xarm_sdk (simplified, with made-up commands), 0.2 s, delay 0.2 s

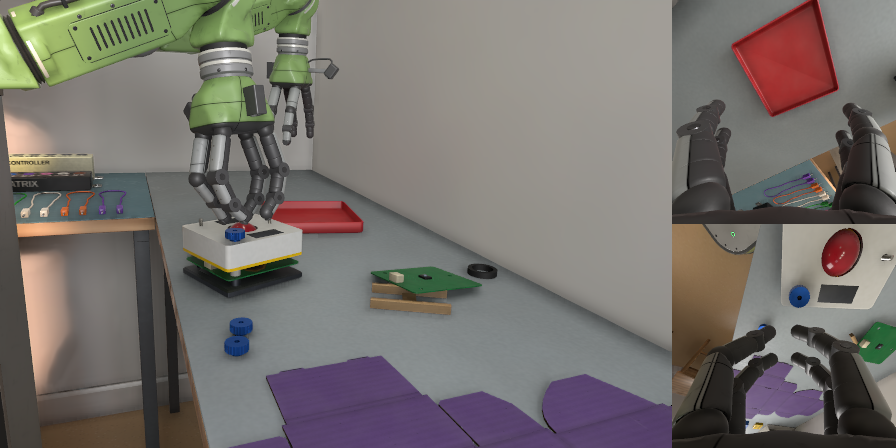R 392 9 123, 18 -10 -98, 47 88 0, 16, tips 19 -16 147, 18 16 147, -18 16 147, -18 -16 146. L 298 445 170, 0 0 -100, 0 -100 0, 126, tips 18 74 147, 18 -74 147, -18 -74 147, -18 74 147. Base. Camera 632 -545 270, -22 94 -26, 97 24 4
right.set_servo_cartesian([391.6, 8.8, 123.3, -179.9, 12.1, 151.9])
right.set_gripper_position(108)
right.move_thumb(18.5, -16.1, 146.7)
right.move_index(18.4, 15.8, 146.7)
right.move_middle(-18.4, 15.8, 146.5)
right.move_ring(-18.4, -15.7, 146.3)
left.set_servo_cartesian([298.0, 444.7, 170.0, 180.0, 0.1, 0.0])
left.set_gripper_position(850)
left.move_thumb(18.4, 74.0, 146.6)
left.move_index(18.4, -74.1, 146.5)
left.move_middle(-18.4, -74.1, 146.5)
left.move_ring(-18.4, 74.1, 146.5)
base.move(0.0, 0.0, 0.0)

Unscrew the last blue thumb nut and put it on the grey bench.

right.set_servo_cartesian([368.8, 26.1, 123.7, -179.9, 12.0, 105.4])
right.set_gripper_position(114)
right.move_thumb(18.5, -16.5, 146.9)
right.move_index(18.4, 16.1, 147.0)
right.move_middle(-18.4, 16.9, 146.9)
right.move_ring(-18.4, -16.9, 146.6)
left.set_servo_cartesian([298.0, 444.8, 170.0, 180.0, 0.1, 0.0])
base.move(-0.1, 0.0, 0.0)
